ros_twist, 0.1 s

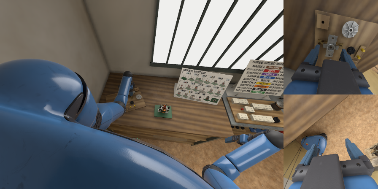R 452 -441 201, 0 0 -100, 0 -100 0, 94. L 525 415 76, 0 0 -100, -67 -74 0, 72. Base. Head 30 58. Camera 90 34 921, 46 27 -85, 50 -87 0

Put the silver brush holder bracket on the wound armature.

right_twist: {linear: {x: 0.000, y: 0.000, z: 0.000}, angular: {x: 0.00, y: 0.00, z: 0.00}}
right_gripper: {position: 0.094}
left_twist: {linear: {x: -0.006, y: -0.003, z: -0.064}, angular: {x: 0.04, y: -0.08, z: 0.09}}
left_gripper: {position: 0.072}
cmd_vel: {linear: {x: 0.000, y: 0.000}, angular: {z: 0.00}}
head: {pan: 0.00, tilt: 0.00}
